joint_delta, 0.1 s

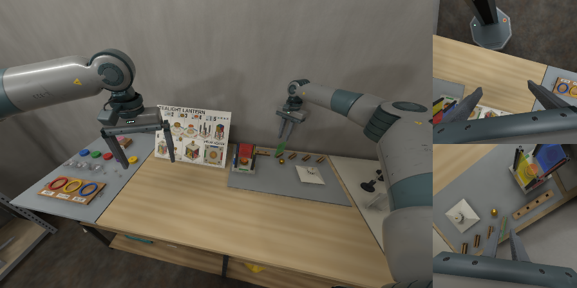R joints 95 50 -98 63 -85 89 -102, 703 -506 141, -2 0 -100, 91 41 -2, 27. L joints 104 32 -83 114 -73 98 -96, 510 115 282, 0 0 -100, 0 100 0, 128. Torso joints 723. Base. Camera 141 -20 611, 77 -16 -62, -21 -98 0

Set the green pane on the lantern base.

R494503498500494492502500 B500500500
